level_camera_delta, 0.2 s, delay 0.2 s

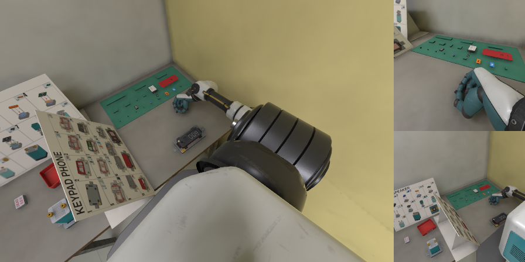R -107 685 513, -39 82 -42, -70 4 72, 0, tips 18 39 106, 20 51 107, 7 44 67, -10 40 60, -21 40 55. Base. Head -50 60. Camera 684, 0 87 50, 100 0 0

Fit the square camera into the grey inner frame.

R500494500500517500505t500494501i499510501m500499506r500500505l500500504 B500500500 E500500
